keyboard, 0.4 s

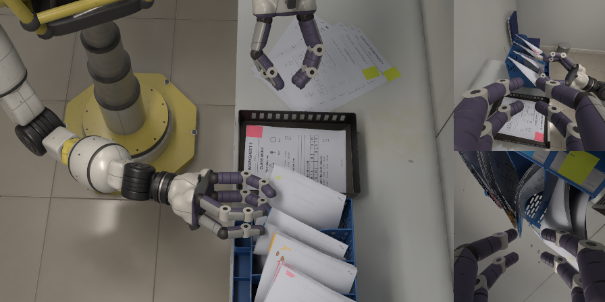R 85 1509 535, 94 -16 -30, 34 51 79, 51, tips 30 -38 234, 29 39 234, -29 38 235, -29 -38 234. L 145 1336 809, 7 62 -78, -100 0 -9, 25, tips 30 25 235, 29 -25 235, -29 -25 235, -29 26 234. Camera 2491, 0 91 42, 100 0 0

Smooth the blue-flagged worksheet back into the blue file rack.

R> d11 r3 s8 x1
